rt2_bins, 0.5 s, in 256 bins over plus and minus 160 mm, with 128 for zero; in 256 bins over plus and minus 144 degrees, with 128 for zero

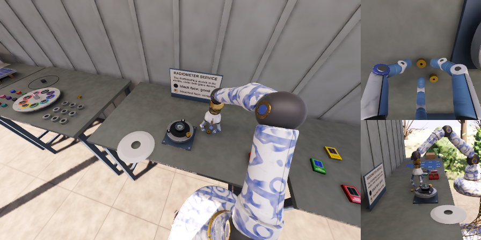R 536 139 47, -1 0 -100, 50 87 0, 47, tips 0 -31 147, 27 16 147, -28 16 147. Base. Head 17 48. Camera 16 174 673, 64 19 -74, 29 -96 0

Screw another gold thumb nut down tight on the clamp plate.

0 129 129 108 128 128 128 196 128 134 128 123 125 128 134 124 128 128 128 128 128 128
